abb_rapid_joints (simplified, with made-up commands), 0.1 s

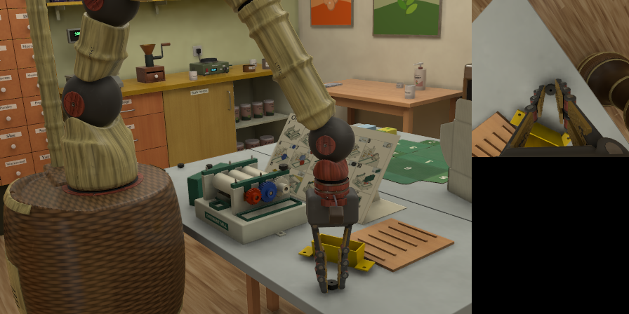R joints 53 21 40 91 0 29 -113, 350 -428 738, 0 0 -100, -86 50 0, 21. Torso joints 147. Base. Camera -219 -1152 1254, 44 85 -28, 88 -47 -6
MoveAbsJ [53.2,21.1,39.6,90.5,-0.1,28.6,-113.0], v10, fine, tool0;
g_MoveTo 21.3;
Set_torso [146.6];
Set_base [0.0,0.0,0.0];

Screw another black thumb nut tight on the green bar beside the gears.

MoveAbsJ [53.0,18.7,38.9,92.0,-0.1,30.3,-115.2], v100, fine, tool0;
g_MoveTo 10.3;
Set_base [0.1,0.0,0.0];
